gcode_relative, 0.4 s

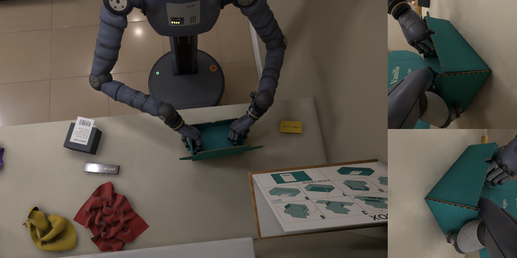R 572 -18 24, 70 -8 -71, -1 99 -12, 5, tips 13 39 123, 20 58 125, 4 59 125, -13 58 121, -27 58 109. L 562 198 38, 66 6 -75, -7 100 2, 20, tips 15 -33 123, 21 -69 126, 4 -66 124, -13 -63 121, -27 -65 109. Base. Camera 801 -30 1279, -24 2 -97, 10 100 0

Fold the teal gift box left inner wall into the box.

T1 G91 G1 X-0.2 Y0.0 Z-1.7 A0.2 B-0.3 C0.8 S0.0
T1 M100 (thumb) 3.4 14.5 -9.1
T1 M100 (index) 0.1 -9.2 -4.4
T1 M100 (middle) -0.2 -5.7 -2.7
T1 M100 (ring) 0.4 -1.9 -0.2
T2 G91 G1 X3.5 Y6.9 Z-2.4 A0.4 B-2.9 C0.4 S1.5
T2 M100 (thumb) 0.8 -4.1 -1.2
T2 M100 (index) -0.1 2.8 -0.9
T2 M100 (middle) -0.1 1.9 -0.3
T2 M100 (ring) 0.0 1.7 0.0
T2 M100 (little) 0.0 1.0 0.0
